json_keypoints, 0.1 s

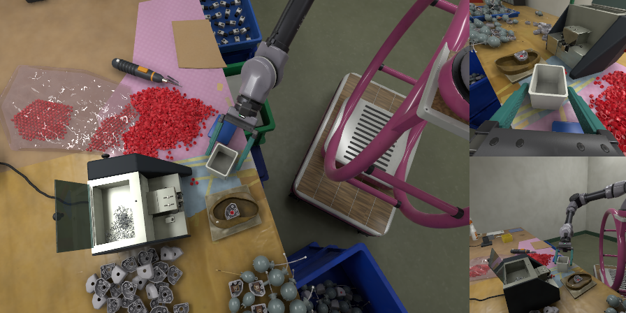R 568 -538 784, 86 2 -50, 3 -100 1, 80. Camera 760 -444 1505, -28 -9 -96, -47 88 5
{"arm": {"points": [464.7, -541.1, 844.0, 567.0, -488.5, 783.4, 569.8, -588.5, 784.0]}}

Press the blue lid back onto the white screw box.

{"arm": {"points": [464.8, -540.5, 863.8, 567.0, -488.0, 803.0, 569.8, -588.0, 803.7]}}
